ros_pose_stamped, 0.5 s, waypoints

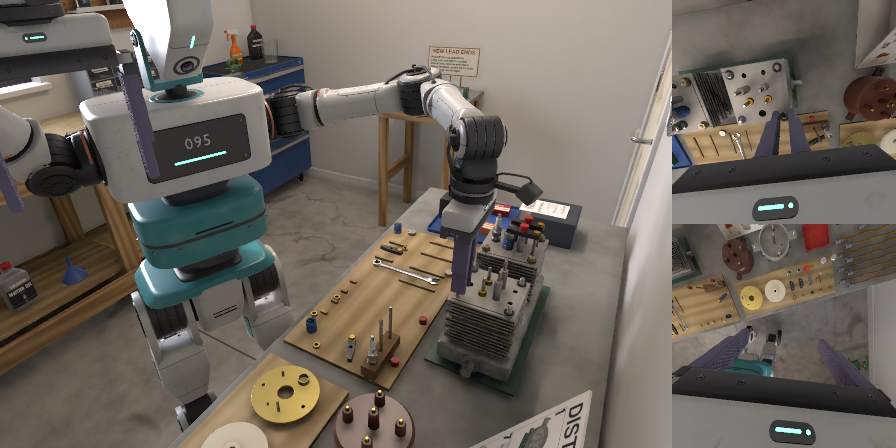R 420 -200 461, 0 0 -100, 0 -100 0, 128. L 558 289 178, 0 0 -100, 40 -92 0, 15. Base. Camera 953 -205 652, -73 46 -50, 55 83 -5
right_pose: {position: {x: 0.4201, y: -0.1998, z: 0.4608}, orientation: {x: -1.000, y: 0.000, z: -0.001, w: 0.001}}
right_gripper: {position: 0.1280}
left_pose: {position: {x: 0.5577, y: 0.2887, z: 0.1779}, orientation: {x: 0.979, y: 0.206, z: 0.001, w: 0.000}}
left_gripper: {position: 0.0151}
base: {forward: 0.0000, left: 0.0000, turn_left: 0.000}

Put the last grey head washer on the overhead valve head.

right_pose: {position: {x: 0.4201, y: -0.2000, z: 0.4607}, orientation: {x: -1.000, y: 0.001, z: -0.001, w: 0.001}}
left_pose: {position: {x: 0.5569, y: 0.2886, z: 0.1728}, orientation: {x: 0.979, y: 0.206, z: 0.001, w: 0.000}}
left_gripper: {position: 0.0110}
